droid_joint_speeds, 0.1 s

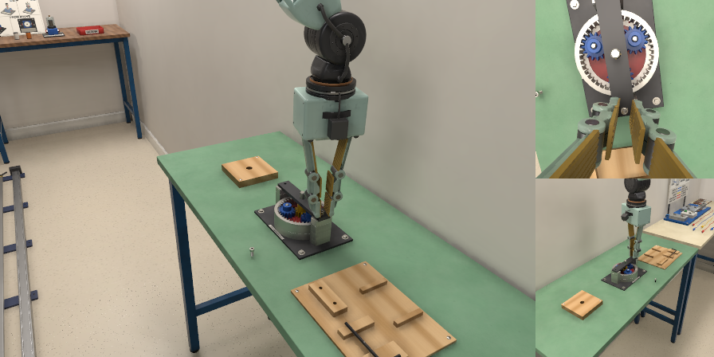R joints 21 45 94 0 41 93, 806 -304 102, 0 0 -100, 91 -41 0, 16. Torso joints 155. Base. Camera 256 -854 575, 52 71 -47, 80 -59 0

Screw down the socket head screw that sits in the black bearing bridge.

[0.00, 0.00, 0.00, 0.01, 0.00, -1.58, 0.91, 0.000, 0.000, 0.000, 0.00]
